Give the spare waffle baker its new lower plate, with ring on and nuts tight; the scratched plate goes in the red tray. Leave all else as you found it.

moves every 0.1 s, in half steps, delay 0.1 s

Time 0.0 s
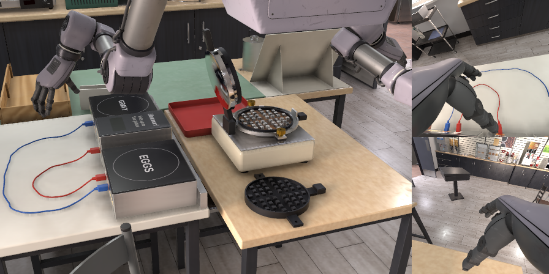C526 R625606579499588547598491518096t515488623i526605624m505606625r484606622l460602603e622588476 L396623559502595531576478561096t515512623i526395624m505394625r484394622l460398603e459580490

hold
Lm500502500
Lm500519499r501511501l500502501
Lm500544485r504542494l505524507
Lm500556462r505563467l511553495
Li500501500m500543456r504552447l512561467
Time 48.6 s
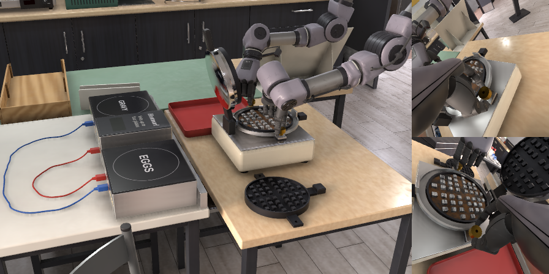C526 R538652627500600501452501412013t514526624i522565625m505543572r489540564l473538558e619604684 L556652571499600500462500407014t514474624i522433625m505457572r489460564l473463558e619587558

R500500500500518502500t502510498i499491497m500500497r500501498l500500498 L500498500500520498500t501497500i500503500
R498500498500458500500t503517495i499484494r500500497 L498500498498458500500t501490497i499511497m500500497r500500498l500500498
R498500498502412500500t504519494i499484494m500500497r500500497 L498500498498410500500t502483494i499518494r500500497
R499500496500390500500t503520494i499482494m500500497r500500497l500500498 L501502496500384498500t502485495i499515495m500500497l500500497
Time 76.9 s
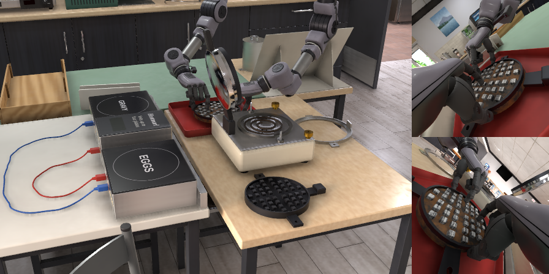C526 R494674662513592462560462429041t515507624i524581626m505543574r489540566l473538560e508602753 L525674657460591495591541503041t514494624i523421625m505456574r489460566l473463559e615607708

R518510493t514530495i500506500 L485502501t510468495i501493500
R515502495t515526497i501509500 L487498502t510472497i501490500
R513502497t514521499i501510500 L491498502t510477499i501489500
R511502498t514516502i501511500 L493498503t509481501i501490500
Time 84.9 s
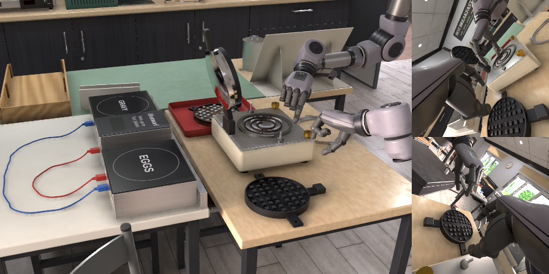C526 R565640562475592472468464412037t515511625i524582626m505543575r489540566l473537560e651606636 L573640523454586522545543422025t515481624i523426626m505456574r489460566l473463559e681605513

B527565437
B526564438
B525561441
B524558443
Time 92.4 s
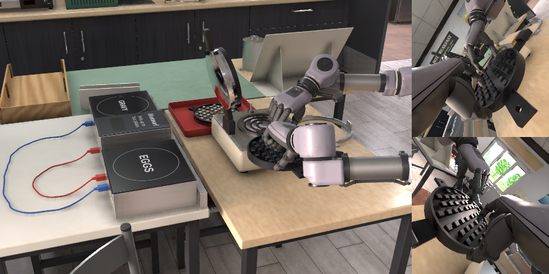C526 R552642543465593488434466433046t514502624i524582626m505543575r489540566l473537560e661607564 L545643513468587538505541409033t513489624i523426626m505456574r489460566l473463559e633606450

Lt512462491 B500455523
B500448526
B500443528
B499437531
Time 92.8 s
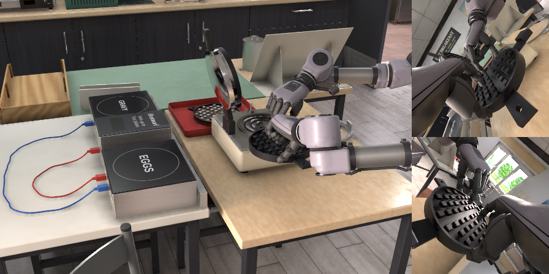C526 R553642554466593486438467429046t514502624i524582626m505543575r489540566l473537560e661607581 L548643524465587536511542410034t514490624i523426626m505456574r489460566l473463559e640606465

B500433534
B500430536
B500427537
B500427537
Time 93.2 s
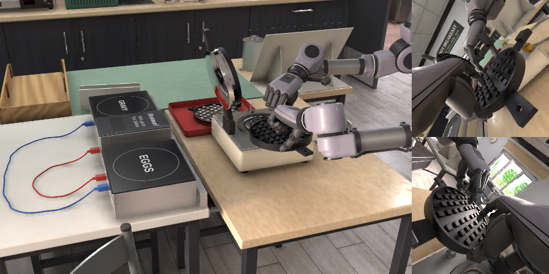C526 R553642570468593482446467423046t514502624i524582626m505543575r489540566l473537560e657607607 L551643540462587532520542411034t514490624i523426626m505456574r489460566l473463559e648606490

B500426537
Lt511462491 B500428537
B500428537
B500431535
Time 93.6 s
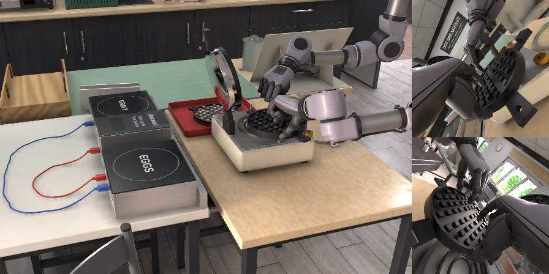C526 R551643588470593479454467418046t514502624i524582626m505543575r489540566l473537560e651607636 L552643558459587528530542414034t514490624i523426626m505456574r489460566l473463559e654606518

B500436532
B500440530
B500447527
B499454523
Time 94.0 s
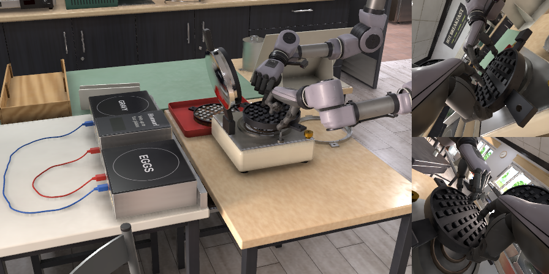C526 R547642603472593476462467414046t514502624i524582626m505543575r489540566l473537560e642607661 L552643573457587524538542417034t514490624i523426626m505456574r489460566l473463559e656606544

B499461520
B499468517
B500477512
B500486507
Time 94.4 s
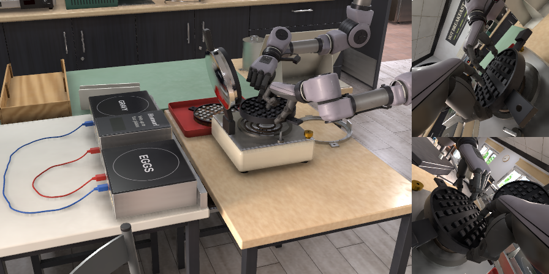C526 R545642612473593475467467412046t514502624i524582626m505543575r489540566l473537560e636607676 L551643582455587521542542419034t514490624i523426626m505456574r489460566l473463559e657606560

B500494503
hold
hold
hold
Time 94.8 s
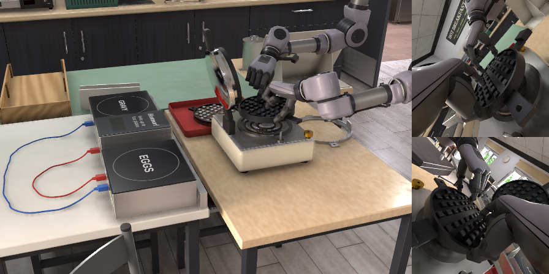C526 R544642612474593474468466412046t514502624i524582626m505543575r489540566l473537560e634607679 L551643583455587521543541420034t514490624i523426626m505456574r489460566l473463559e657606564

hold
Lt511463491
hold
R501494486494506499500 L497494516506500501500
R503494486494510499500 L493494515506506501500
R507494487496518499500 L489496514506514501500
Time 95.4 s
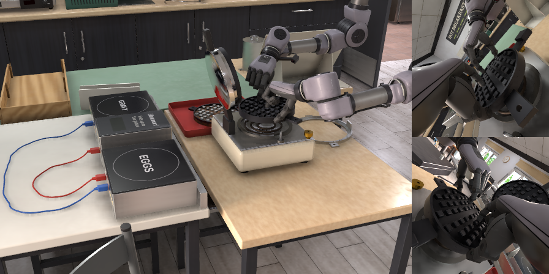C526 R544642612473593474467466412046t514502624i524582626m505543575r489540566l473537560e634607679 L550643583455587521542542420034t514490624i523426626m505456574r489460566l473463559e657606564

R511494486496526499500 L485496513506522499500
R513494486494532499500 L481496513506528499500
R515494487494536499500 L479496514506532499500t511462492
R513492486496538499500 L478498516506534499500
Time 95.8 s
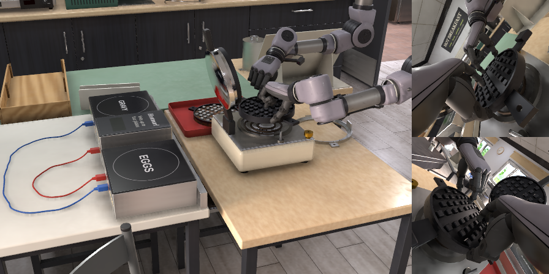C526 R546643613470593479455467417046t514502624i524582626m505543575r489540566l473537560e641607678 L548643583458587528530542415034t514490624i523426626m505456574r489460566l473463559e649604560

R511492486496538501500 L480498518504532499500
R509494487496536501500 L484498519504530499500
R505498487496528501500 L488504520506522499500
R500500488496520501500 L494508519506516499500t510462492
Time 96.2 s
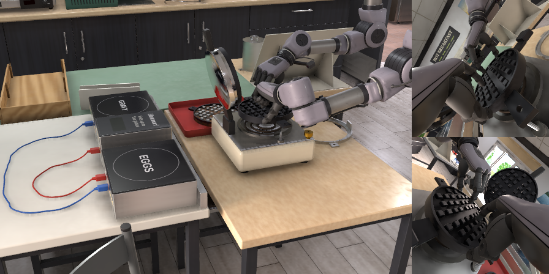C526 R549644613466593487437467429045t514503624i524582626m505543575r489540566l473537560e651606673 L544643583466586537510542410034t514490624i523426626m505456574r489460566l473463559e635599556

L500506518
R496494489 L502500519
hold
hold
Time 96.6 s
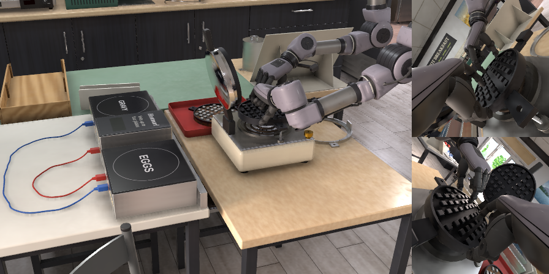C526 R550645613465593489433467434045t514503624i524582626m505543575r489540566l473537560e654606671 L543645584468586540503543410034t514490624i523426626m505456574r489460566l473463559e630596555

hold
R490492488496504501500 L504502519
R490494490498504502500 L504506519507498497500
R490494490 L504506519
R492496488t512539494 L505506517506500499500t510462491
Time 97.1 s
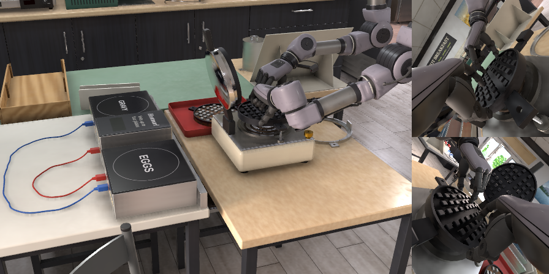C526 R550645613465593490433467434045t515503624i524582626m505543575r489540566l473537560e653606671 L543645584468586540504543410034t514491624i523426626m505456574r489460566l473463559e630596555

L505502517506500499500
hold
hold
Rt511539494 L504498519
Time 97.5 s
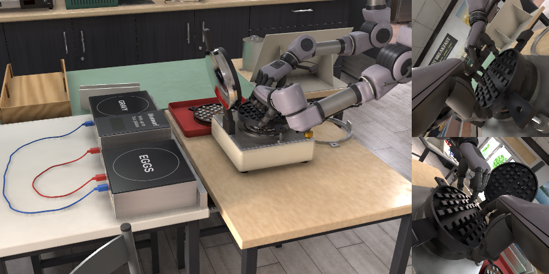C526 R550646613465593490433468433045t514503624i524582626m505543575r489540566l473537560e653606671 L543646584467585541504544410034t513490624i523426626m505456574r489460566l473463559e630596555

R494492491 L504500521t511462491
hold
R492494490 L504502519
R492496488 L505504517
R493496486 L505504517
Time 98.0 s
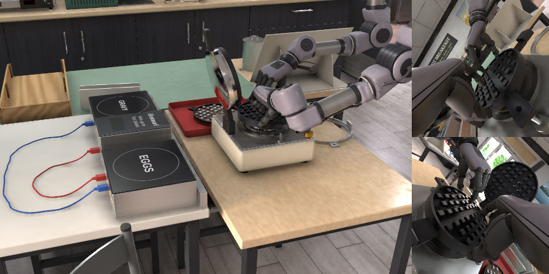C526 R550647614465593490433468433045t514503624i524582626m505543575r489540566l473537560e653606671 L543647584467585541504544410034t513490624i523426626m505456574r489460566l473463559e630596556

hold
R492492488
R492492488
hold
hold
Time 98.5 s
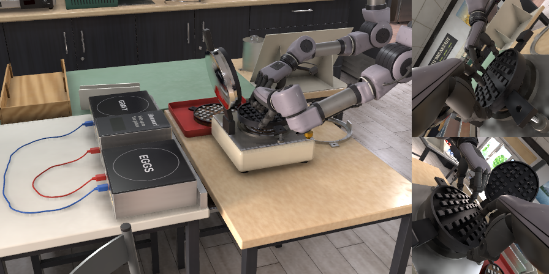C526 R550647614465593491433468433045t514503624i524582626m505543575r489540566l473537560e653606671 L543647584467585541504544410034t513490624i523426626m505456574r489460566l473463559e630596555

R495498487 L505506517
R495504487 L505514517
R494508489 L505518517
R492508488 L504516519
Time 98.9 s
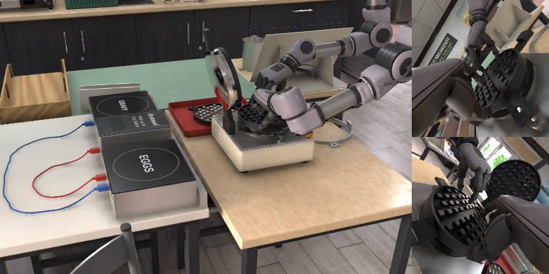C526 R550649613465593490433468433045t514503624i524582626m505543575r489540566l473537560e653606671 L543649584467585541504544410034t513490624i523426626m505456574r489460566l473463559e629596555

R492510488 L504516519t511463492
R493510486 L505516517
R493508486 L505516517
R493506486t512535495i500504500 L505514517505502497500t511465493i500498500
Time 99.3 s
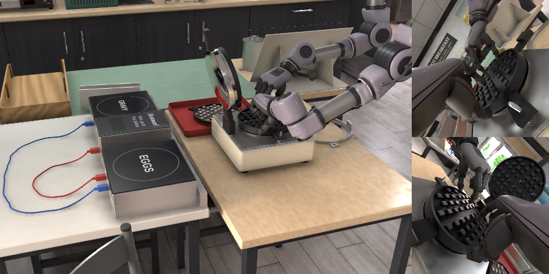C526 R550653613465593490433468433045t514503624i524582626m505543575r489540566l473537560e653606671 L543653584467585541504544410034t514490624i523426626m505456574r489460566l473463559e628595555

R494500491t513532497i501508500 L503508515t511469494i500494500
R495494493t513528499i501510500 L503506513t512473495i501491500
R497494495t513523501i501511500 L504504511t511478497i501489500
R498496498t512518503i501510500 L504504511t511483499i501489500
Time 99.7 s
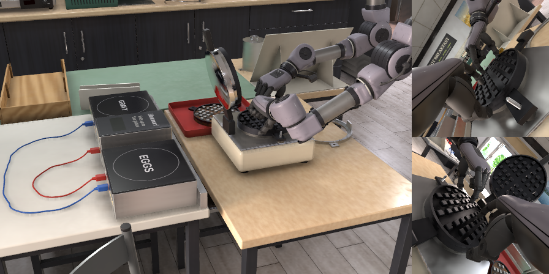C526 R550654614464593490433467434050t516503625i525592626m505543575r489540566l473537560e653606671 L542654583468585541503544410036t516488624i524417626m505456574r489460566l473463559e626594554

R500496500t512515503 L504504509t510486500i501492500
R502498500t510513502 L505504505t509488500
R502500502t509512501 L505506503t508490500
R504502503t507510501 L506506501t506493500
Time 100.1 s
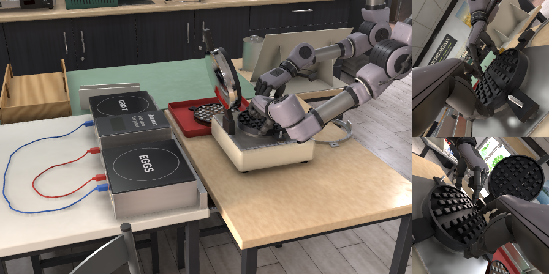C526 R550653615464593490432467434053t519503627i525599626m505543575r489540566l473537560e653606672 L542654583468585542503545411040t518487625i524410626m505456574r489460566l473463559e625593554

R505502503t506507501 L504506501t506495500
R505502505t504504500 L504506499t504498500
R505500505t503501500 L503504496t503500500
R503500507t501498500 L503502495t501503500
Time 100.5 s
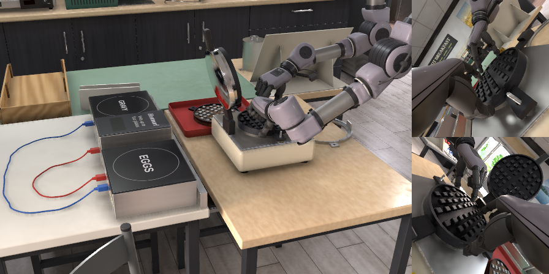C526 R550654616464593489432466435051t522506627i525599626m505543575r489540566l473537560e654606673 L542654582468585542503546411039t521487625i524409626m505456574r489460566l473463559e624592553

R504496509t499495499 L500498492t500505500
R503492513t496492499 L497492487t497507500
R503488513t494491498 L495488487t495508499
R504488511t494492498 L498486489t495507499
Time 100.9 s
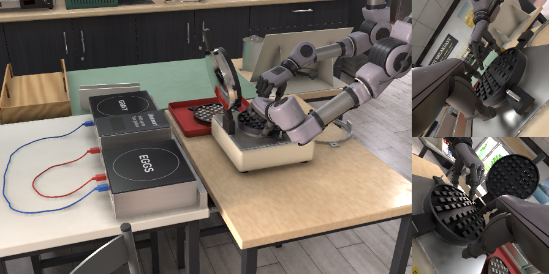C526 R551652618464593489432466435057t520500626i525599626m505543575r489540566l473537560e654606675 L542653580469585543504546411045t520492625i524409626m505456574r489460566l473463559e623592552

R503492507 Lt496505499
L500498498
hold
hold
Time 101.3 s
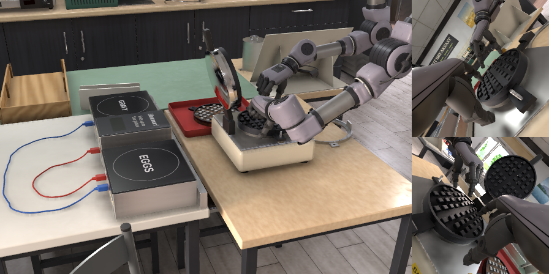C526 R551651619464593489432466435063t515494625i525599626m505543575r489540566l473537560e655606676 L541652579469585543504546411050t515498624i524409626m505456574r489460566l473463559e624592552

hold
hold
R502480500 L502480500
R505462505500498500500t500501500i500499500 L509464504500498498500t500498500i500501500
R518462520498488500500t500503501i500498501 L536462513504496493500t500496500i500503500
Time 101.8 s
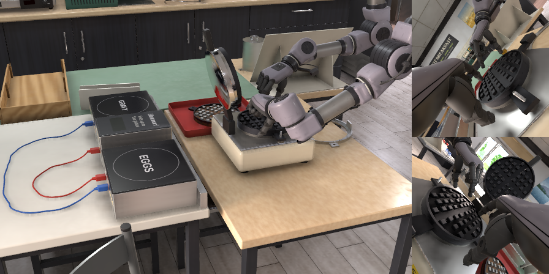C526 R552648619464593489432466435063t515494624i525599626m505543575r489540566l473537560e655606677 L541649579469585543504546411051t515498624i524409626m505456574r489460566l473463559e624592552

R532474535496480499500t500514502i499487502m500500498r500500498l500500498 L564472527507494487500t500488500i499510500m500500498r500500498l500500499
R544486546494474499500t500502500i500498500m500500499r500500499l500501500 L586484538507492483500t500497500i500502500m500500501r500500501l500499500
R549494551494470501500t500501499i500498499r500500501l500500501 L596494542510490482500t500495500i500504500m500501500r500500501
R549500551492468500500t500497498m500500501r500500501l500500501 L598500540510490482500t500501500i500500499m500500501r500500501l500500501
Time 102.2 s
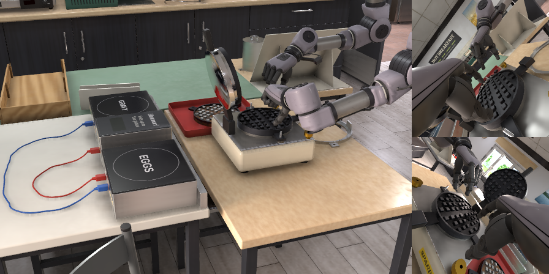C526 R559643626467592481442464427052t515501626i525592627m505544573r489540565l473538559e658604687 L555644585474586544513548413040t515491624i524415626m505457574r489460566l473462559e640601556

R549502551492468500500t500501499i500498499 L600502541510490480500t500499500i500501500
R549504551494468499500t500503500 L598502540510490480500i500501500
R549502551494468499500t500505500i500496500 L596500538510490482500t500492500i499509500m500500499r500500499l500500499
R549502551494468499500t500505500i500496500 L598500538510492480500t500500501i500502500m500499500r500501500
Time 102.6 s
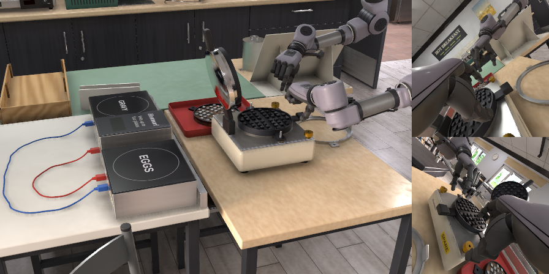C526 R569643636472591469460460417052t515501624i525591626m505544574r489540566l473538560e660600703 L576644593483586548526551418039t515491624i524416626m505457574r489460566l473462560e661606562

R549502551494470501500t500506500i500495500 L598502540510492480500t500498500i500503500m500500501r500501500
R549502551492468500500i500496500 L598502540510490480500t500498500i500502500m500500501r500500501
R549506549492468498500t500504500i500496500 L596504540510490482500i500505500l500500501
R545516548494470499500t500504500i500495500 L596516538510492482500r500499500
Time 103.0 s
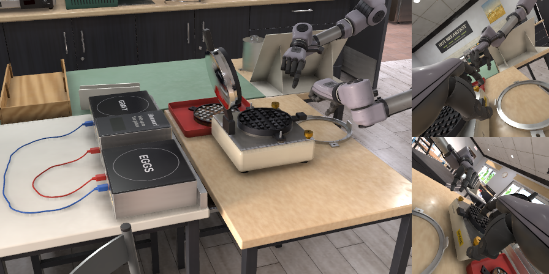C526 R580643646480589459480455413043t515507625i524586626m505544574r489540566l473538560e662594716 L597644601491585552539551424033t515487625i523422626m505456575r489460566l473462559e681606569

R544534546496472499500 L591532535510492482500t500496500i500504500
R536560536496478499500t500503500i500495500 L572558529507492485500t500496500
R523584525496484499500i499495500 L549580520504494489500t500499500
R510592510498490500500t500502500 L525590509t500491498i499510498m500500498r500500498l500500498
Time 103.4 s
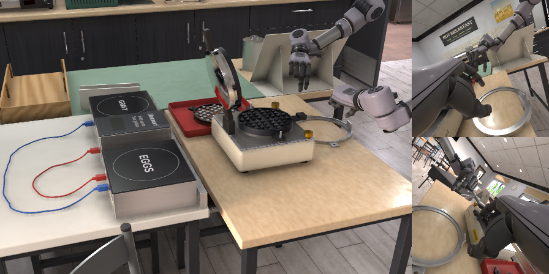C526 R589653655489587453496452412037t516511624i524581626m505544574r489540566l473538560e661592720 L614653608497582557549550429026t515482625i523426626m505456575r489460566l473462560e696602575

R504586503t500503500 L508584502t500499500i500500501m500500499r500501500l500500499
R502568500t499503500 L500566500t500499500i500498500
R500546500t500501500i500497500 L500546500500500500500m500500501r500500501l500500501
R500522500t500508499i499490498m500500498r500500498l500500498 L500524500
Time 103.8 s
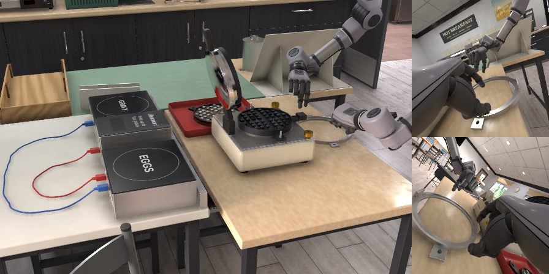C526 R590669655490587452498451413032t515514624i523578626m505544574r489540566l473538560e657597712 L616669609498582558550550430023t515480624i523428626m505456574r489461566l473462559e693604575

R500508500t500501500i500501500m500500499r500500501l500499500
Ri500503500m500500501r500500501l500500501
Rm500500501r500500501l500500501
R500502500t500499500 L500502500
